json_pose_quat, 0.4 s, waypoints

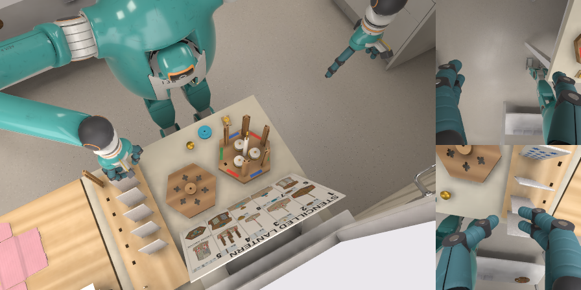R 367 -269 1044, 0 -1 -100, 24 -97 1, 28, tips 0 -23 145, 12 22 147, -12 22 147. L 416 432 1109, 0 0 -100, 0 -100 0, 126, tips 0 75 145, 12 -74 147, -12 -74 147. Base. Camera 733 -149 1885, -33 15 -93, 47 88 -3
{"right": {"position": [0.367, -0.269, 1.044], "rotation": [0.006, 0.992, 0.123, -0.001], "gripper": 0.028, "thumb": [0.000, -0.023, 0.145], "index": [0.012, 0.022, 0.147], "middle": [-0.012, 0.022, 0.147]}, "left": {"position": [0.416, 0.432, 1.109], "rotation": [0.001, -1.000, 0.001, 0.000], "gripper": 0.126, "thumb": [0.000, 0.075, 0.145], "index": [0.012, -0.074, 0.147], "middle": [-0.012, -0.074, 0.147]}, "base": [0.000, 0.000, 0.000]}

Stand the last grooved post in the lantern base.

{"right": {"position": [0.309, -0.392, 1.038], "rotation": [0.003, 1.000, -0.002, -0.002], "middle": [-0.012, 0.022, 0.146]}, "left": {"position": [0.416, 0.433, 1.107], "rotation": [0.002, -1.000, 0.001, 0.002]}}
